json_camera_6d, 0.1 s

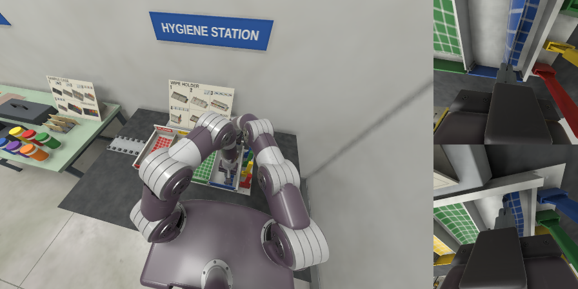R 103 17 944, 1 58 81, 97 19 -14, 2. L 60 174 832, 0 58 82, 97 19 -14, 2. Base. Camera 865, 0 -58 -82
{"right": {"position": [0.103, 0.017, 0.944], "rotation": [0.237, -0.791, 0.564, 0.972, 0.188, -0.144], "gripper": 0.002}, "left": {"position": [0.060, 0.174, 0.832], "rotation": [0.236, -0.792, 0.563, 0.972, 0.193, -0.136], "gripper": 0.002}, "base": [0.000, 0.000, 0.000]}

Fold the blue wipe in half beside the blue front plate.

{"right": {"position": [0.094, 0.021, 0.953], "rotation": [0.236, -0.792, 0.563, 0.972, 0.189, -0.142], "gripper": 0.000}, "left": {"position": [0.050, 0.178, 0.842], "rotation": [0.236, -0.793, 0.562, 0.972, 0.193, -0.135], "gripper": 0.000}, "base": [0.000, 0.000, 0.000]}
